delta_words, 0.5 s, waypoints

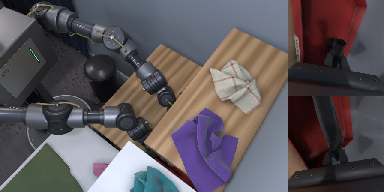R 79 987 214, 60 66 -46, 52 -75 -40, 19. L 189 987 353, 59 66 -46, 52 -75 -40, 19. Base. Camera 1842, -2 88 47, 100 3 0

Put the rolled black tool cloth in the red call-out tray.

R left 10 down 22 away 8 tipaway 2 tipleft 3 close 6 L left 10 down 22 away 8 tipaway 2 tipleft 3 close 6 B500500500
